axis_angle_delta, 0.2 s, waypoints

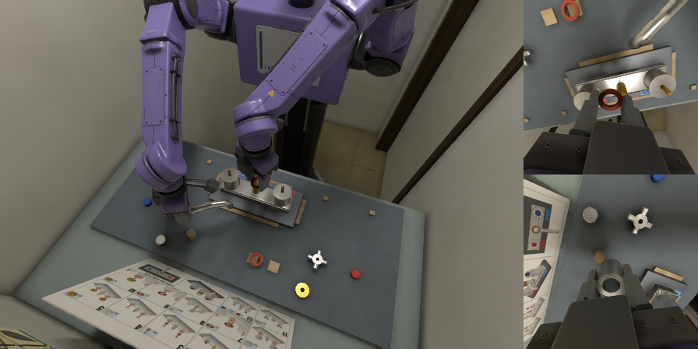R 604 -108 126, 2 -5 -100, -83 -56 1, 37. L 469 42 168, 1 0 -100, -39 -92 0, 36. Base. Camera 798 199 744, -50 -22 -83, -38 92 -2

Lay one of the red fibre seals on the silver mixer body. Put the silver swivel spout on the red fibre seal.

right position: -0.8 -0.6 1.3; rotation: 0.06 0.06 1.00 12.0; gripper: 2.9
left position: -2.4 -1.7 0.1; rotation: 0.08 0.09 0.99 3.9; gripper: 3.0
base: 0.0 0.0 0.0
